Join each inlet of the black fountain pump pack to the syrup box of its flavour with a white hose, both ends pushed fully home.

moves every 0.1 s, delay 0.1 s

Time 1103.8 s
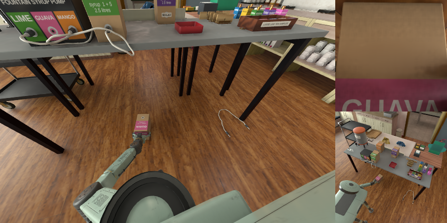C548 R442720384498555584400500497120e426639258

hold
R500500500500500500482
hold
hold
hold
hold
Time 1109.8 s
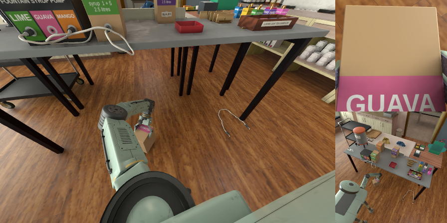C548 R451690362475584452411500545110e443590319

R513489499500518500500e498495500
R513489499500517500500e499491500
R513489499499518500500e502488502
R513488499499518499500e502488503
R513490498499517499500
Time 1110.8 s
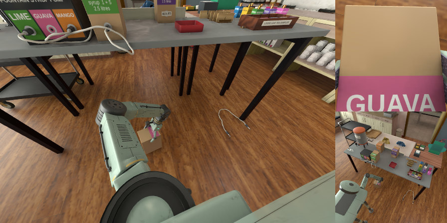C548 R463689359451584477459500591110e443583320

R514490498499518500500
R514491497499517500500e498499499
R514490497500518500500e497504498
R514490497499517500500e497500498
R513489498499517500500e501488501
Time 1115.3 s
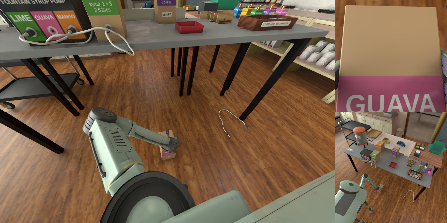C548 R497696351488584553598500522110e434587313

R502505498500501500510
hold
hold
hold
hold
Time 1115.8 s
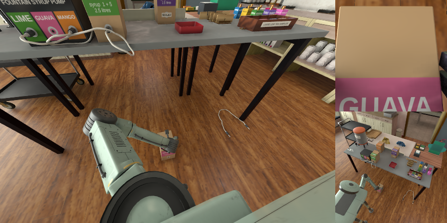C548 R497697351489583554598499522120e434589313

hold
R501501497496500500500
R500503498493500500500
R498506500490500499500
R496508501488501498500e497494498
R496507500488500498500e494499495
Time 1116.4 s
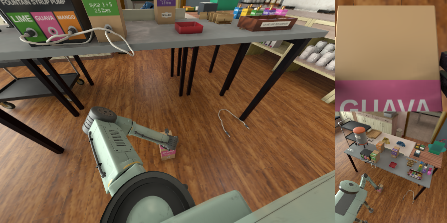C548 R496697352489587548598500522120e434586313

R497505500491500498500e496501496
Re498500498
hold
hold
hold
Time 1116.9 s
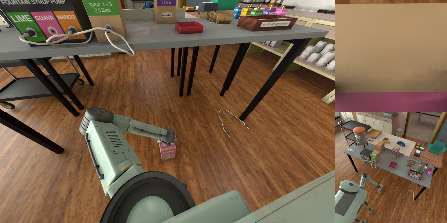C548 R495699353492593537598500522120e432586312

hold
hold
R500500499
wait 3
R500500500500500500481
hold
hold
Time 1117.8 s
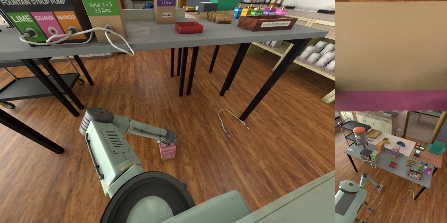C548 R495700352492593537598500522120e432586312

hold
hold
hold
hold
hold
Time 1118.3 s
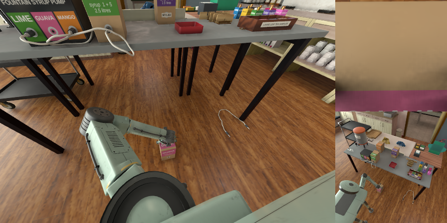C548 R495700352492593537598500522110e432586312

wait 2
R499497500
R499494500
R500487500
R500480500
R500474501
R501470502
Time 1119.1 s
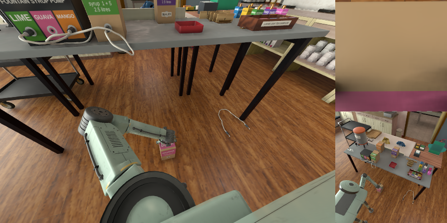C548 R495698351492593536598500522110e432584311

R502465500
R502471499
R501481500
hold
hold
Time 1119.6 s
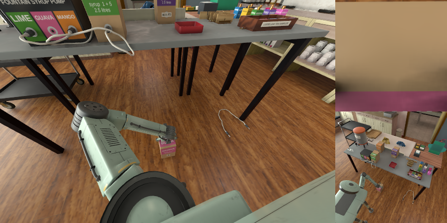C548 R495689352492593537598500522110e431577310

hold
hold
hold
R500489500499500500500
hold
R501488501
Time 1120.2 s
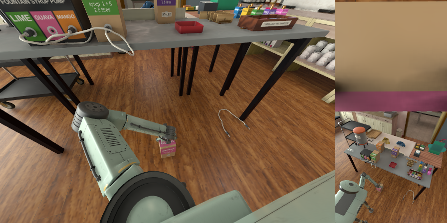C548 R495690352492593536598500522110e431577310

R501489500
hold
hold
R500489499
R500486500
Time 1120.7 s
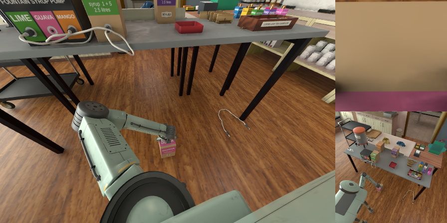C548 R495689352492593536598500522110e431577310

R501483499e499486499
R501479499e498484498
R501476499e498481498
R500473499e499476499
R500470499e499472499
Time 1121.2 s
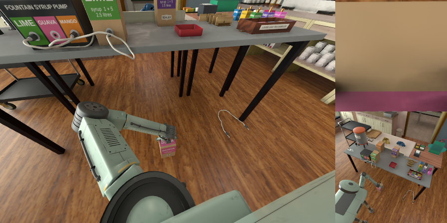C548 R495689352492593536598500522110e431577310

R501467499e499470499
R501464499e499467499
R501461499e498465498
R500461499e498465498
R500464499e499468498
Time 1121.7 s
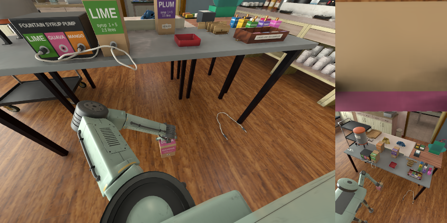C548 R495688352492593536598500521110e431576310

R501470499e499473499
R501472499e499475499
R501468499e499471499
R501466499e499469499
R501466499e499469499
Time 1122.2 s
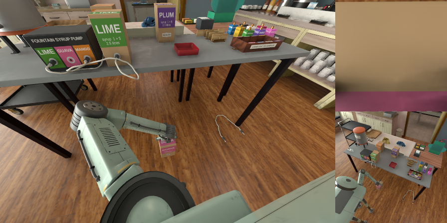C548 R495688352492593536598500522110e430576310

R501467499e499470499
R500466498e499469499
R500465498e499468499
R501465499e498469498
R501468499e499471499
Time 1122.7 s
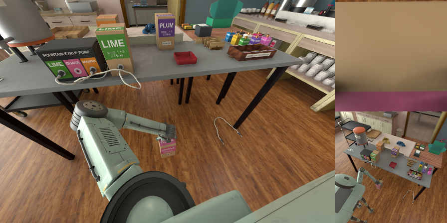C548 R495688352492593536598500522110e430576310

R501468499e499471499
R500466498e499469499
R501466499e499469499
R501466499e499469499
R501467499e499470499
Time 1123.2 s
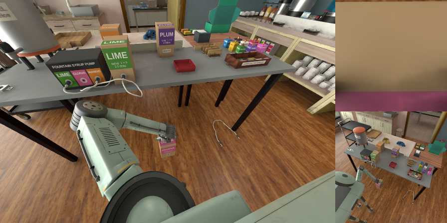C548 R495688352492593536598500522110e430576310

R500466498e499469499
R500467498e499469499
R501465499e499468499
R501466499e499469499
R501466499e499468499
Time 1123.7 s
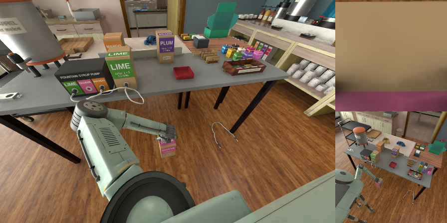C548 R495688352492593536598500522110e431576310

R500467498e498470498
R501466498e498470498
R501468498e499471499
R501467499e499469499
R500467499e499470499
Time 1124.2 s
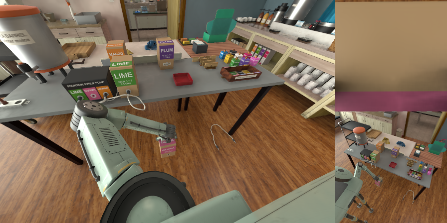C548 R495688352492593536598500522110e431576310

R500467498e498470498
R500467498e499470499
R501469498e499472499
R501471498e500473500
R501475498e500476500
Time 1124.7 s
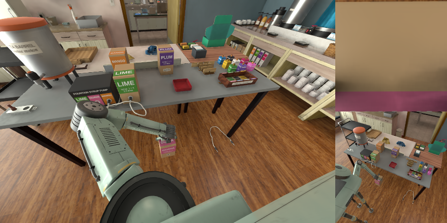C548 R495688352492593536598500522110e431577310

R500478499e501486501
R500482499e500492500
R500485498e500493500
R501487498e501494501
Re501495501
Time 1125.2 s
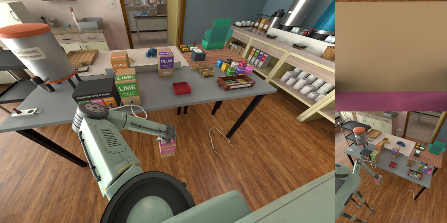C548 R495690352491593536598501522110e431578310

Re501495501
Re501495501
Re501495501
Re501495501
Re501495501
R500486498e501493501
R500483498e500484499
R500477499e499479498
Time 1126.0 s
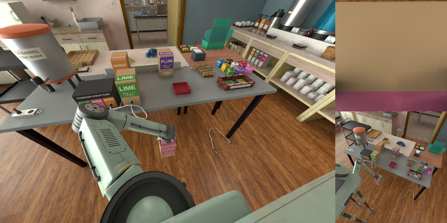C548 R495689352491593536598501522110e430578310

R501470499e499475497
R502462498
R502455498
R501449499
R502445499
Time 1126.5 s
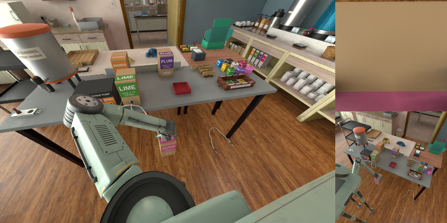C548 R495678351492593535598500521110e430567308

R502443499
R503442499e491472480
R502442499e483487476
R502444499502500499500e484489476
R502443500e486492478
